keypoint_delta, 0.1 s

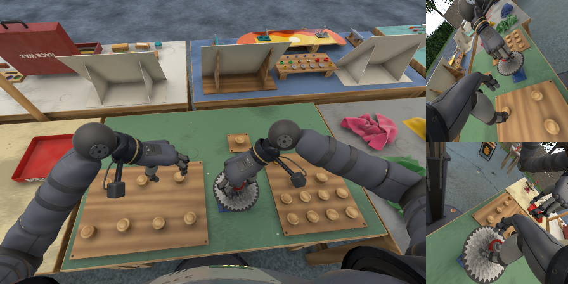R 73 551 219, 0 100 0, -94 0 -34, 47, tips 15 15 124, 24 77 125, 6 77 125, -10 40 66, -22 39 59. L -124 496 236, 0 100 0, -93 0 -36, 60, tips 15 -9 124, 24 -84 125, 6 -84 125, -10 -41 66, -21 -39 60. Base. Head -5 55. Camera 720, 0 82 57, 100 0 0

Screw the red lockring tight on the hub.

R505501519491501496500499500t500502500i500500500m500500500r500500500l500500499 L499500501496501498504501501t500500500i500500500m500500500l500500500 B500500500
